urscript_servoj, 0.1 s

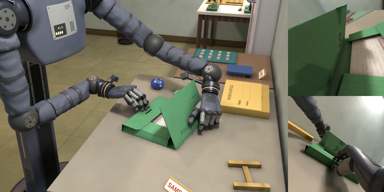R joints 5 3 -79 98 -78 -80 84, 378 99 787, 75 1 -66, 66 -2 75, 14, tips 15 36 123, 21 64 126, 4 66 126, -12 63 122, -27 58 109. L joints 42 27 -43 63 92 -59 -55, 602 118 749, -5 -29 -95, -46 86 -24, 0, tips 63 -96 79, 23 -80 105, 5 -40 64, -10 -38 59, -23 -38 55. Torso joints 653. Base. Camera 925 -851 1392, -44 78 -45, 87 50 0
servoj([0.0953, 0.0462, -1.3768, 1.7034, -1.3671, -1.3984, 1.4719]) # right
rq_move(218) # right
set_thumb([0.015, 0.036, 0.123]) # right
set_index([0.021, 0.064, 0.126]) # right
set_middle([0.004, 0.066, 0.126]) # right
set_ring([-0.012, 0.063, 0.122]) # right
set_little([-0.027, 0.058, 0.109]) # right
servoj([0.7367, 0.4691, -0.7508, 1.0986, 1.6031, -1.0298, -0.9627]) # left
rq_move(255) # left
set_thumb([0.063, -0.096, 0.079]) # left
set_index([0.023, -0.080, 0.105]) # left
set_middle([0.005, -0.040, 0.064]) # left
set_ring([-0.010, -0.038, 0.059]) # left
set_little([-0.023, -0.038, 0.055]) # left
set_torso([0.653])
set_base([0.000, 0.000, 0.0000])

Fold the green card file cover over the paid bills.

servoj([0.0951, 0.0496, -1.3688, 1.6899, -1.3409, -1.3885, 1.4809]) # right
rq_move(255) # right
set_thumb([0.015, 0.037, 0.123]) # right
set_index([0.021, 0.056, 0.124]) # right
set_middle([0.004, 0.060, 0.125]) # right
set_ring([-0.013, 0.062, 0.121]) # right
set_little([-0.027, 0.057, 0.109]) # right
servoj([0.7257, 0.4670, -0.7492, 1.0946, 1.6031, -1.0232, -0.9760]) # left
set_thumb([0.064, -0.096, 0.080]) # left
set_index([0.023, -0.081, 0.104]) # left
set_ring([-0.010, -0.038, 0.058]) # left
set_little([-0.024, -0.038, 0.055]) # left
